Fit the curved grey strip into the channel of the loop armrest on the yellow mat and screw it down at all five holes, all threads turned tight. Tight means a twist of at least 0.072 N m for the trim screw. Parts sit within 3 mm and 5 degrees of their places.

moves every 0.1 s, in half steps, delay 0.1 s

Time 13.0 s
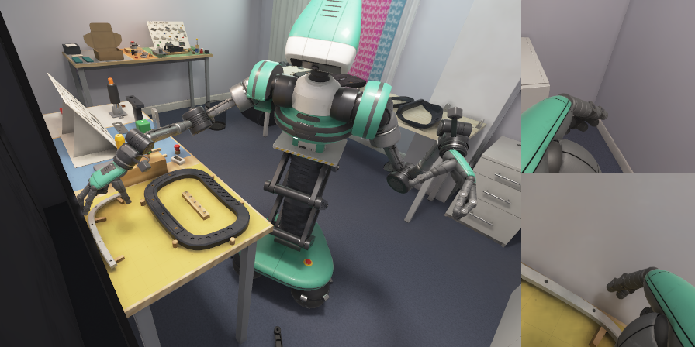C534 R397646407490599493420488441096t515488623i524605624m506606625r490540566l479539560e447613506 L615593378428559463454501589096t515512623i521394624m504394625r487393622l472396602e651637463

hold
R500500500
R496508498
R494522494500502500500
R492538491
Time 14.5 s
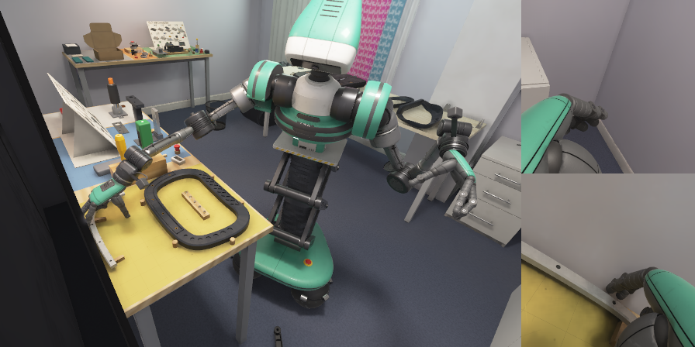C534 R395659405490599494420488441096t515490624i524601625m506604625r490540566l479539560e449617503 L615593378428559463454501589096t515512623i521394624m504394625r487393622l472396602e651637463

R499498498t500507500i500495500m500495500
R496498498502500499500i500495500m500495500
Rt500505500m500495500
R496498498t500506500i500496500m500495500
Rt500506500i500495500m500495500
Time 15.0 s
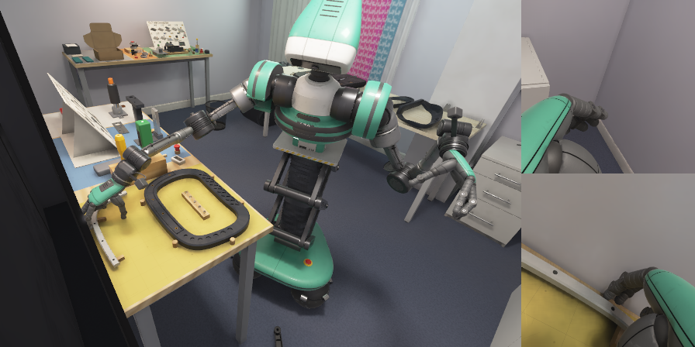C534 R394658405491599495420489441081t515499624i524593625m506596625r490540566l479539560e450616501 L615593378428559463454501589096t515512623i521394624m504394625r487393622l472396602e651637463

R496498498t500506500m500495500
Rt500506500i500495500m500495500
R497498499502500499500t500506500i500495500m500495500
R497500499t500505500i500495500m500495500
R496498498t500505500i500495500m500495500
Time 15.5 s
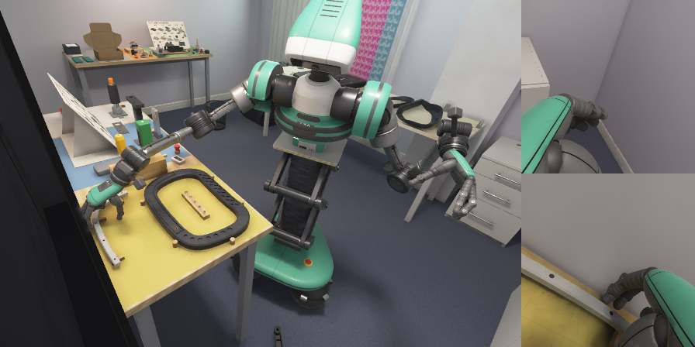C534 R394658404491599495420490441064t515508624i524585625m506588625r490540566l479539560e450616500 L615593378428559463454501589096t515512623i521394624m504394625r487393622l472396602e651637463

Rt500505500i500495500m500495500
R498498497499500498500i500495500m500495500
Rt500504500i500495500m500495500
R498498497t500504500i500495500m500495500
R497498499502500499500t500504500i500495500m500495500
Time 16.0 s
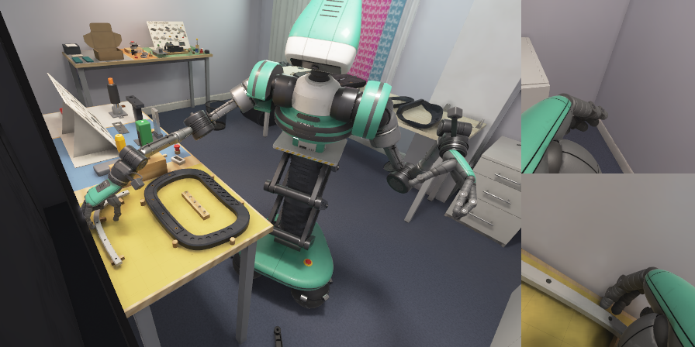C534 R393658404492600495420491441050t515514624i524578625m506581625r490540566l479539560e450615499 L615593378428559463454501589096t515512623i521394624m504394625r487393622l472396602e651637463

R497498499t500504500i500495500m500495500
R497500499t500504500i500495500m500495500
R496500498t500504500i500495500m501495500
R496498498t500504500i500495500m501495500
R496498498502500499500t500504500i500494500m500495500
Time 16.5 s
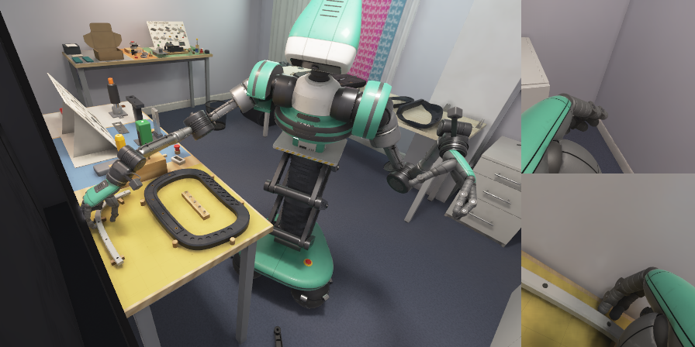C534 R392658403493600496420492441037t515520624i524571626m506573625r490540566l479539560e450615498 L615593378428559463454501589096t515512623i521394624m504394625r487393622l472396602e651637463

Rt500504500i500494500m500495500
R497498499t500504500i500494500m500495500
R497498499t500504500i500494500m500495500
R496498498t500504500i500494500m500495500
R498500497501500497500t500504500i500494500m500495500
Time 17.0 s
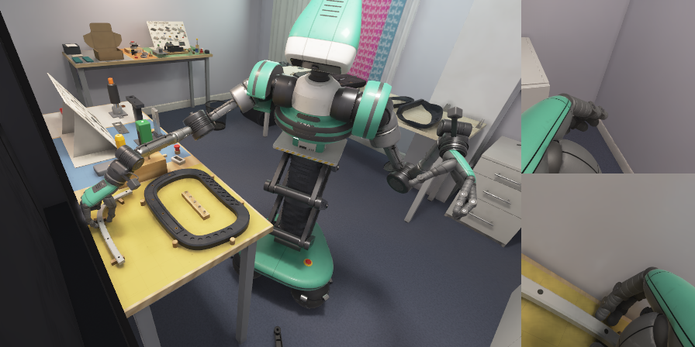C534 R391658403493600497420492441023t515526624i524562626m506565625r490540566l479539560e450614497 L615593378428559463454501589096t515512623i521394624m504394625r487393622l472396602e651637463

R499500498t500504500i500495500m500495500
R499498498t500505500m500495500
Rt499500500m500497500
Rt500507498i499495498m500498498r500500499l500500499
Rt501514496i498491497m499495497r500500497l501500497
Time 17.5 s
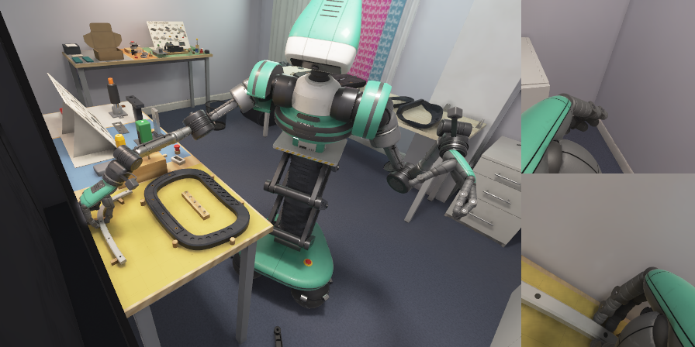C534 R391658402494600497420494441014t515529625i524558626m506559625r490540566l479539560e450613495 L615593378428559463454501589096t515512623i521394624m504394625r487393622l472396602e651637463

Rt502520493i498489495m499493496
Rr500500497
R502490503t503519494i497488496m500492497r500500497l501500497
R507474507
R518454515r500500497e485494528
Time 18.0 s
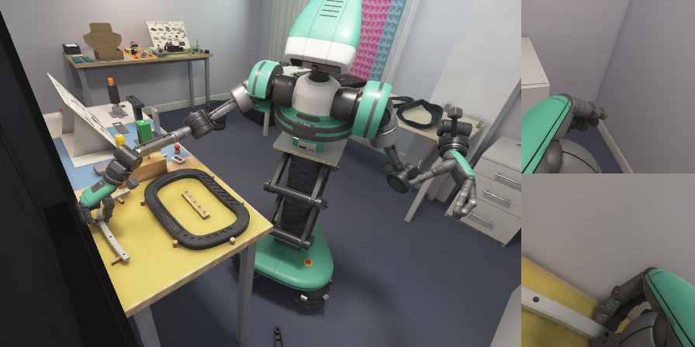C534 R391657403494600497420494441011t515531624i524556626m506557624r490540562l479539556e450613496 L615593378428559463454501589096t515512623i521394624m504394625r487393622l472396602e651637463

R533442527r500500497l500500498
R549448545
R565470561
R578490570m499494497r500501498l500501498
R583500574502502499500
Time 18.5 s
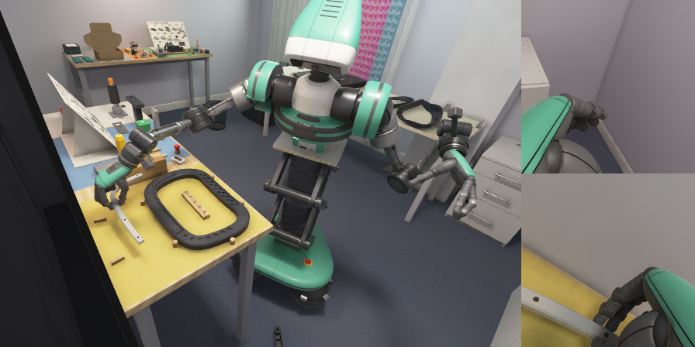C534 R402646413494600496420493441011t515531624i523556626m506557624r490539559l479539553e446614508 L615593378428559463455501589096t515512623i521394624m504394625r487393622l472396602e651637462

R579504571
R571510567r499501499l500501499e493486577
R557516552
R541524536
R524522520r500502499l500501499
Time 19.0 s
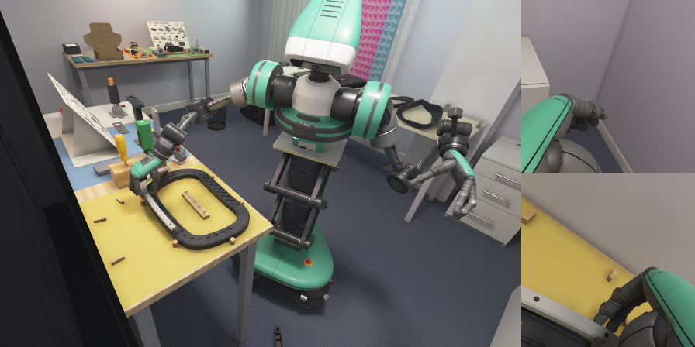C534 R419648428493600497419492442011t515531624i523556626m505557624r490541557l478541551e444613529 L615593378428559463454501589096t515512623i521394624m504394625r487393622l472396602e651638462

hold
hold
hold
R500504500500500496500
R500508500498500492500
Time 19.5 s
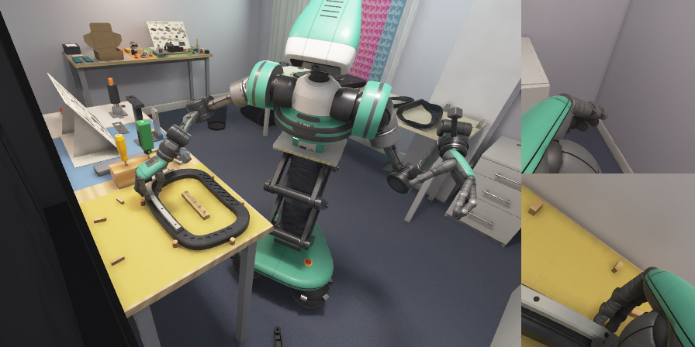C534 R421651430494600497419493442011t515531624i523556626m505557624r490543556l478542550e445612532 L615593378428559463454501589096t515512623i521394624m504394625r487393622l472396602e651637462

R500510500498500492500
R498510501499500494500
R501512502
R501512502
hold
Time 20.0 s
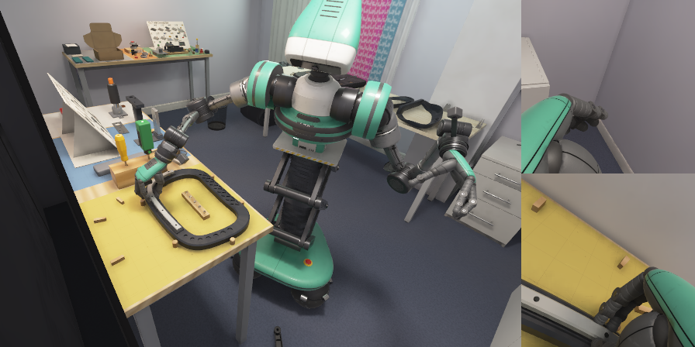C534 R421653430499600496419497442011t515531624i523556626m505557624r490543556l478542550e445613532 L615593378428559463454501589096t515512623i521394624m504394625r487393622l472396602e651637462

hold
hold
Rt502515496i499491497m500496499
Rt501505499i500497499m500499500
Rt500499500i500501500m500501500
Rt500499500i499502500m500502500
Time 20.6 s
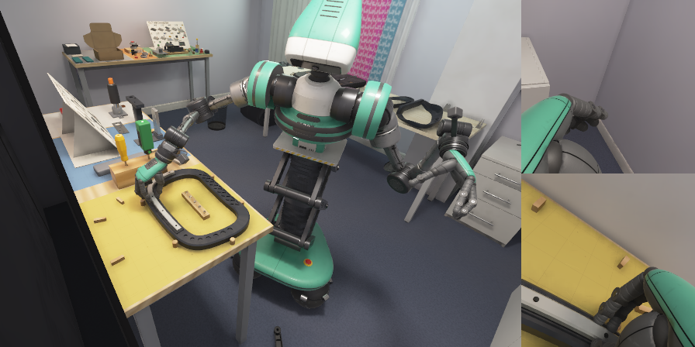C534 R421653430499600495419496442012t515530624i524556626m506557624r490543556l478542550e445613532 L615593378428559463454501589096t515512623i521394624m504394625r487393622l472396602e651638462

Rt500499500i499503500m500503500
Rt500498499i500503500m500503500
Rt500495500i500508500m500507501r500499501l500499501
Rt500494500i500512500m500510502r500497503l501497503
Rt500496500i501512499m501511502r500498506l500499504
Ri501504500m501505501r500499504l500499503
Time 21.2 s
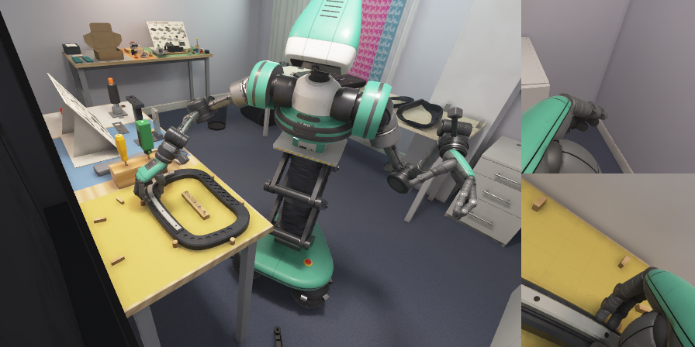C534 R421654430499600496419497442023t515526624i523564626m506564624r490541557l478541552e445613532 L615593378428559463454501589096t515512623i521394624m504394625r487393622l472396602e651638462

R500500500m501500500r500500503l501500506
R500498500i500498500r500500502
R500494500t501500501i500498500r500500502
R501480502r500500502
R505464504t500503500r500500502
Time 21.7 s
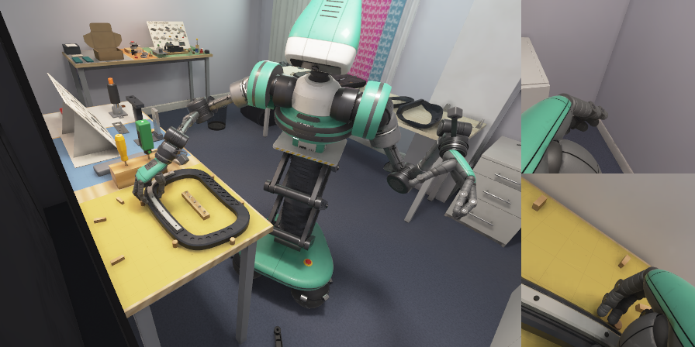C534 R421654430499600496419497442030t515523624i524568625m507568625r490540563l479539559e445613532 L615593378428559463454501589096t515512623i521394624m504394625r487393622l472396602e651637462

R510460508t500503500r500500502
R515468512r500500502
R511482510
R505492504
hold
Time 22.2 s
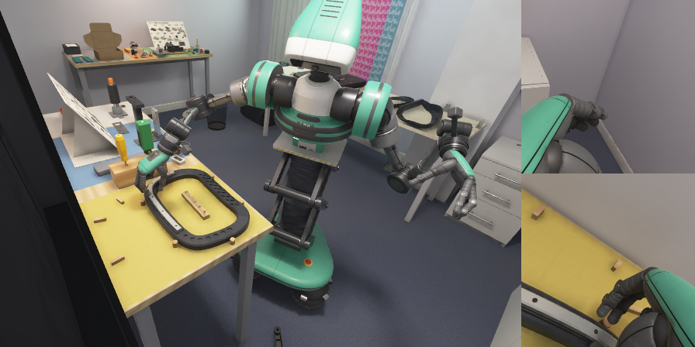C534 R424646432499600496419497442026t515526624i524567626m507567625r490540566l479540559e444610534 L615593378428559463454501589096t515512623i521394624m504394625r487393622l472396602e651637462

hold
hold
R500502500 L501496502
Re504492502 L501488502e493494497
Re507486503 L500480500e491486496
Re509480504 L500474500e490478499
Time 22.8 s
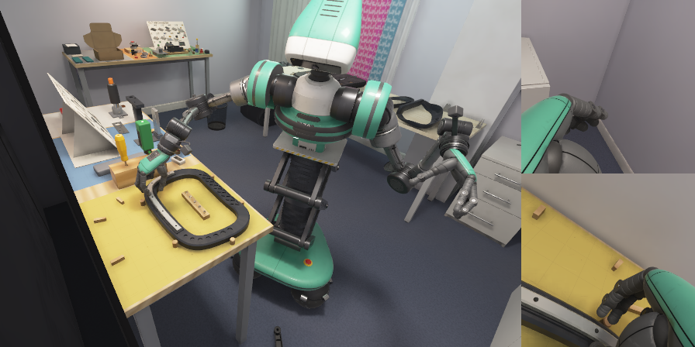C534 R424646432499600496419497442026t515526624i524567626m507567625r490540566l479540559e444610534 L615591378428559463454501589096t515512623i521394624m504394625r487393622l472396602e651637462

R501504502e509482504 L499472503e492476502
Re511478503 L499466503e494470501
Re513476502 L500462500e494464501
Re515474502 L500460500e494462501
R498502501e515472502 L500458500e494458501
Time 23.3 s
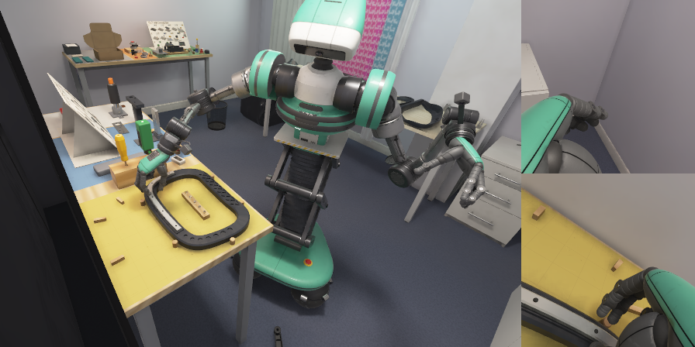C534 R424646432499600496419497442026t515526624i524567626m507567625r490540566l479540559e446604534 L615583378428559463454501589096t515512623i521394624m504394625r487393622l472396602e649630461

Re514472501 L500456500e495458503
Re514470501 L500454500e494456501
Re516470499 L500456500e492456502
R500498500e515470498 L499458498e492458502
Re513474499 L499462498e495462503
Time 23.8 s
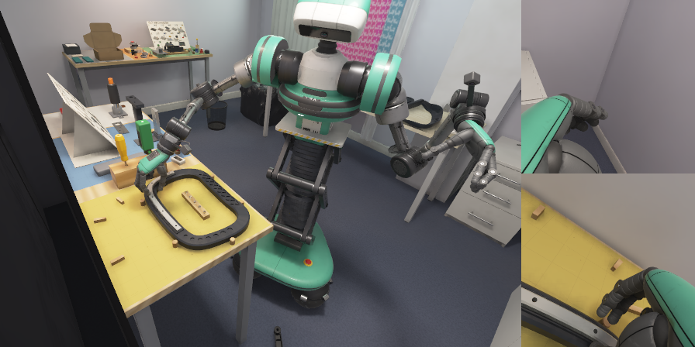C534 R424646432499600496419497442026t515526624i524567626m507567625r490540566l479540559e450597534 L615571378428559463454501589096t515512623i521394624m504394625r487393622l472396602e647619461

Re512476497 L500464500e494466501
R500500500e511478498 L498468501e493470500
Re508480498 L500472500e493476500
Re506486499 L499480498e494482499
R500498500 L499486498e493488497
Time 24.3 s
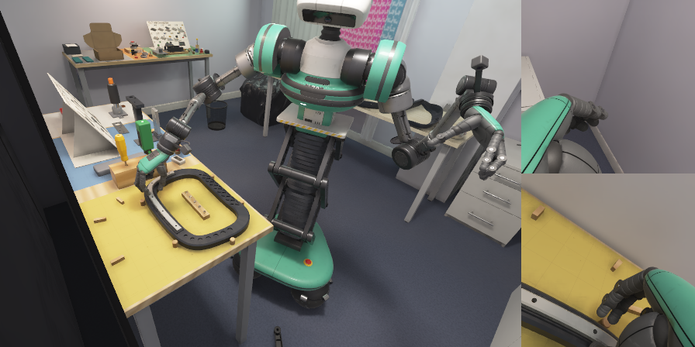C534 R424646432499600496419497442026t515526624i524567626m507567625r490540566l479540559e453591534 L615563378428559463454501589096t515512623i521394624m504394625r487393622l472396602e646610461

Le492496495
hold
hold
hold
hold
Rt500499500i500503500m500499500
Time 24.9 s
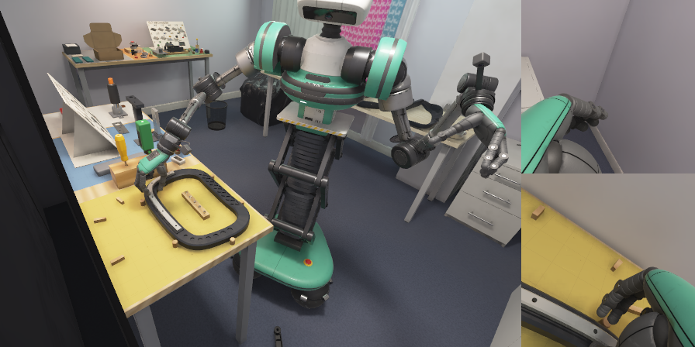C534 R424646432499600496419497442026t515526624i524567626m507567625r490540566l479540559e454590534 L615562378428559463454501589096t515512623i521394624m504394625r487393622l472396602e644609461

Rt500490502i499513502m499491494
Rt500476502i496524502m498481477
Rt500471500i495529499m499477458
Rt500472497i495526496m502486462
Rt500482496i495515496m501496477
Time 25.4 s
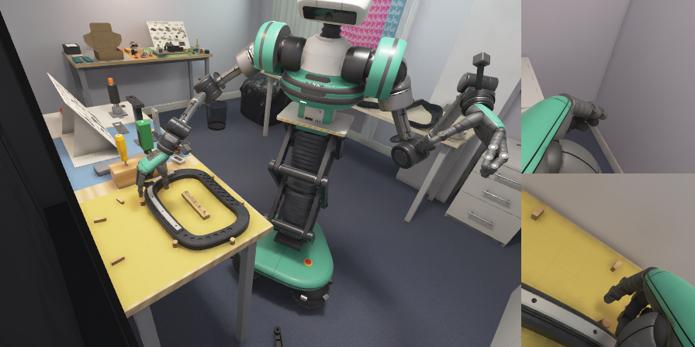C534 R424646432499600496419497442053t515501626i520595627m506544592r490540566l479540559e454590534 L615562378428559463454501589096t515512623i521394624m504394625r487393622l472396602e644609461

Rm500499491
Rm500500495
Ri499501500m500500496
hold
Rt500506502i500494502
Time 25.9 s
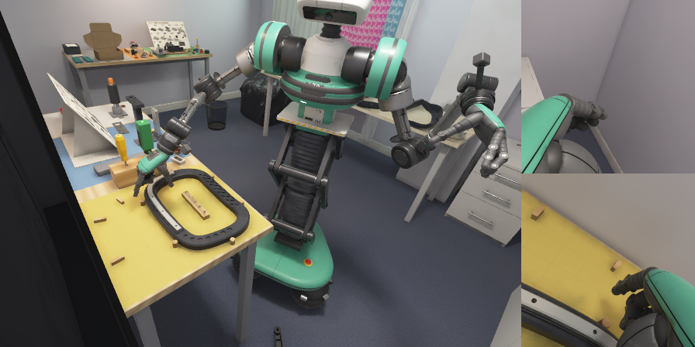C534 R424646432499600496419497442072t515488623i515606624m506543575r490540566l479540559e454590534 L615562378428559463454501589096t515512623i521394624m504394625r487393622l472396602e644609461

R509500504501500502500t500513502i500486502
R522500510504500502500t500516501i500488501
R530500514506498506500t500512500i500488500
R531500516508496505500t500509500i500489500
R531502516508496505500t500511500i500488500
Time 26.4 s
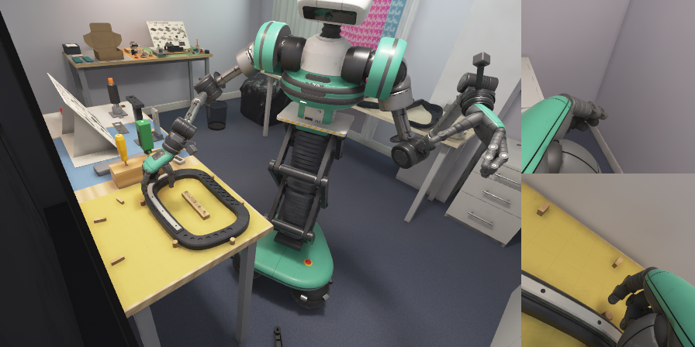C534 R428646434496600498419496441047t515504624i515590625m506543575r490540566l479540559e454590535 L615562378428559463454501589096t515512623i521394624m504394625r487393622l472396602e644609461

R530500514508498505500t500513500i500488500
R532500513508498505500i500489500
R532500513508498505500t500509500i500488500
R531502516509498506500t500509500i500488500
R530502514509498506500t500509500i500494500
